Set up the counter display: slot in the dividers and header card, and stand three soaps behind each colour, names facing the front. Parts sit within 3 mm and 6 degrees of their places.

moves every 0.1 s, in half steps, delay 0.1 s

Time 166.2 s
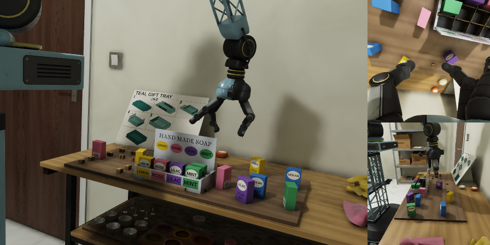C509 R545549531500599511407496537063t500455676i530625657m500542678r470625657e488392478

R612540543517572483500e516552555
R599556539514564483500e517562562
R572572529511546486500e517566559
R544576518506528489500e519562547
R521562507e517548528
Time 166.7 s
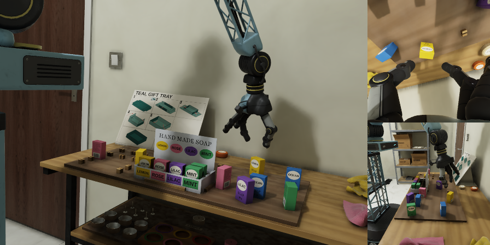C509 R572560541519596519441496581063t500455676i530625657m500542678r470625657e493406490

R506542503501504496500e511530514
Re504514507
hold
R500500500
hold
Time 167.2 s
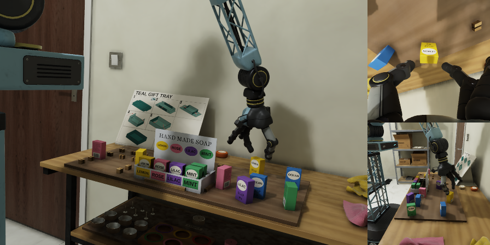C509 R574569542523595519446496584063t500455676i530625657m500542678r470625657e496413494

R500502500t500501500m500499500
R497512500
R497526500499502499500t500505500i500498502m500492499r500498502
R497536500t500502500i500501500m500498500r500500499
R499534501499502499500t500504499i500499501m500495499r500499501
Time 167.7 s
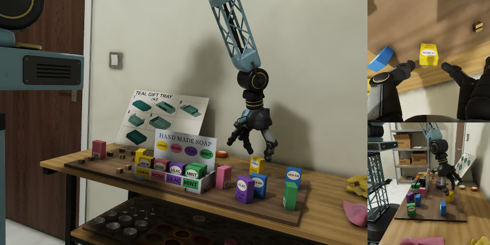C509 R574571542523595519446497584060t500456676i530624657m500540678r470624657e496415495

R499522501t500501500i500500499m500502500r500501499
R499510501
Ri500504496
Ri500503497
R500500500i500503497
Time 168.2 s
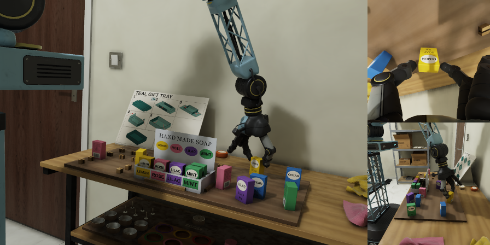C509 R574576542524595518447497584057t500459676i530621661m500539678r470624657e497418497

Rt500507500m500496501
hold
Rm500495501
Rm500494500
Rm500494500
